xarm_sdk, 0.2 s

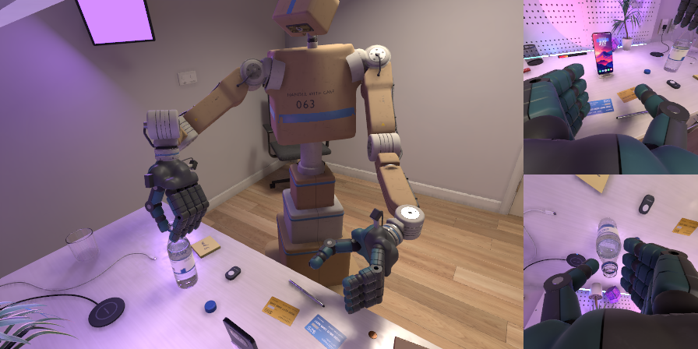R 542 -511 206, 24 -6 -97, 45 89 5, 43, tips 0 -36 180, 43 33 183, 14 33 183, -14 33 183, -43 33 183. L 701 -120 114, 42 -89 -17, -91 -42 0, 92, tips 0 60 180, 43 -57 184, 14 -57 184, -14 -57 184, -43 -57 184. Camera 1176 -300 639, -90 5 -44, 9 99 -8
right.set_servo_cartesian([542.4, -511.1, 205.6, 176.9, 13.8, 152.2])
right.set_gripper_position(236)
right.move_thumb(0.0, -36.3, 180.2)
right.move_index(42.7, 32.8, 183.3)
right.move_middle(14.2, 32.8, 183.3)
right.move_ring(-14.2, 32.8, 183.3)
right.move_little(-42.7, 32.8, 183.3)
left.set_servo_cartesian([700.8, -120.2, 114.0, 179.9, -80.2, -64.8])
left.set_gripper_position(498)
left.move_thumb(0.0, 60.2, 180.0)
left.move_index(42.7, -57.3, 183.8)
left.move_middle(14.2, -57.3, 183.8)
left.move_ring(-14.2, -57.3, 183.8)
left.move_little(-42.7, -57.3, 183.8)

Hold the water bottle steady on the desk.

right.set_servo_cartesian([542.6, -511.3, 205.2, 176.9, 13.8, 152.2])
right.set_gripper_position(188)
right.move_thumb(0.0, -31.3, 180.2)
right.move_index(42.7, 27.8, 183.3)
right.move_middle(14.2, 27.8, 183.3)
right.move_ring(-14.2, 27.8, 183.3)
right.move_little(-42.7, 27.8, 183.3)
left.set_servo_cartesian([700.7, -120.2, 113.9, 179.8, -80.2, -64.7])
left.set_gripper_position(503)
left.move_thumb(0.0, 60.8, 180.0)
left.move_index(42.7, -57.6, 183.8)
left.move_middle(14.2, -57.6, 183.8)
left.move_ring(-14.2, -57.6, 183.8)
left.move_little(-42.7, -57.6, 183.8)
